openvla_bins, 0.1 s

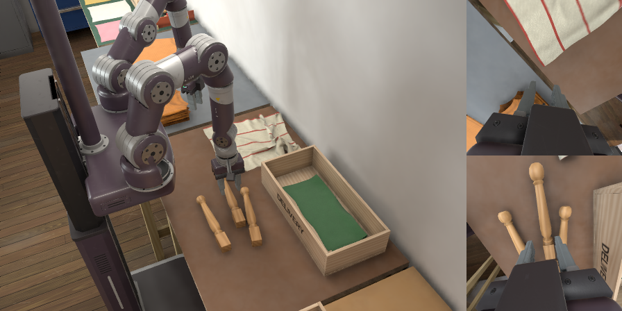R -11 106 1431, 6 75 66, 95 -25 19, 43. L -148 -207 1748, 9 75 66, -46 62 -64, 34. Base. Camera 1923, -6 -75 -66

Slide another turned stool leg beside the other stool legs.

128 128 128 128 128 128 116 128 128 128 128 128 128 93 128 128 128
